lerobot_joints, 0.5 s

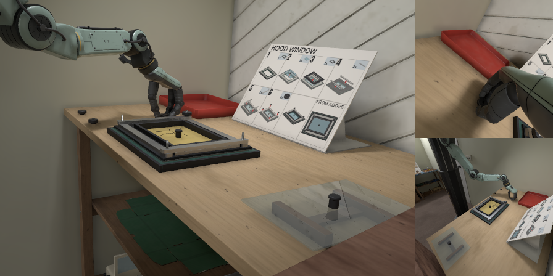R joints -28 30 61 -14 -57 25, 707 310 19, 0 0 -100, 99 13 0, 21, tips 19 35 148, 27 75 150, 5 74 150, -16 69 145. Torso joints 716. Base. Camera 216 -880 283, 47 84 -26, 88 -48 5
{"j1.pos": -28.3, "j2.pos": 29.9, "j3.pos": 61.4, "j4.pos": -14.4, "j5.pos": -57.1, "j6.pos": 24.8, "grip.pos": 18, "thumb_x.pos": 18.9, "thumb_y.pos": 34.5, "thumb_z.pos": 148.4, "index_x.pos": 26.9, "index_y.pos": 74.6, "index_z.pos": 149.6, "middle_x.pos": 4.8, "middle_y.pos": 74.3, "middle_z.pos": 149.6, "ring_x.pos": -16.2, "ring_y.pos": 68.9, "ring_z.pos": 145.2, "t1.pos": 716.5, "forward.pos": 0.0, "left.pos": 0.0, "turn_left.pos": 0.0}

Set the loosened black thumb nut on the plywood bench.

{"j1.pos": -28.4, "j2.pos": 30.1, "j3.pos": 61.1, "j4.pos": -14.9, "j5.pos": -57.0, "j6.pos": 25.6, "grip.pos": 20, "thumb_x.pos": 18.8, "thumb_y.pos": 33.4, "thumb_z.pos": 148.4, "index_x.pos": 27.0, "index_y.pos": 75.6, "index_z.pos": 149.6, "middle_x.pos": 5.3, "middle_y.pos": 74.8, "middle_z.pos": 149.6, "ring_x.pos": -16.2, "ring_y.pos": 70.4, "ring_z.pos": 145.2, "t1.pos": 716.4, "forward.pos": -0.1, "left.pos": 0.0, "turn_left.pos": 0.0}
